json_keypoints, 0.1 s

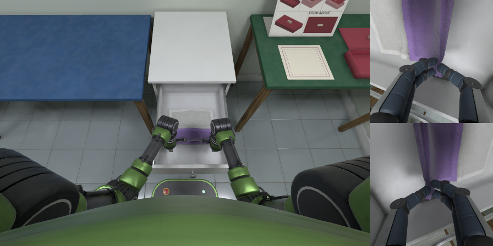R 392 -155 670, 32 0 -95, 95 -1 32, 0, tips 0 -9 144, 12 7 146, -12 7 147. L 400 74 670, 33 0 -95, -95 1 -33, 0, tips 0 20 143, 12 3 145, -12 4 144. Base. Head 0 66. Camera 92 0 1610, 40 0 -91, 0 -100 0
{"right": {"points": [352.8, -154.8, 783.4, 382.3, -154.5, 666.7, 401.2, -154.8, 673.2], "thumb": [0.0, -8.8, 143.8], "index": [11.5, 7.4, 146.3], "middle": [-11.5, 7.1, 146.9]}, "left": {"points": [361.0, 74.6, 783.6, 390.6, 74.5, 666.9, 409.5, 74.3, 673.4], "thumb": [0.0, 20.4, 142.9], "index": [11.5, 3.3, 144.8], "middle": [-11.5, 3.7, 144.5]}, "base": [0.0, 0.0, 0.000], "head": [0.001, 1.153]}

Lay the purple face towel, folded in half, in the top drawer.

{"right": {"points": [349.2, -154.8, 779.5, 376.9, -154.7, 662.4, 395.9, -155.0, 668.5], "thumb": [0.0, 16.9, 128.4], "index": [11.5, -14.9, 134.5], "middle": [-11.5, -17.0, 133.6]}, "left": {"points": [357.4, 74.5, 778.7, 385.2, 74.4, 661.5, 404.2, 74.2, 667.8], "thumb": [0.0, -2.4, 132.7], "index": [11.5, 21.4, 133.4], "middle": [-11.5, 20.7, 133.6]}, "base": [0.2, 0.2, 0.000], "head": [-0.001, 1.154]}
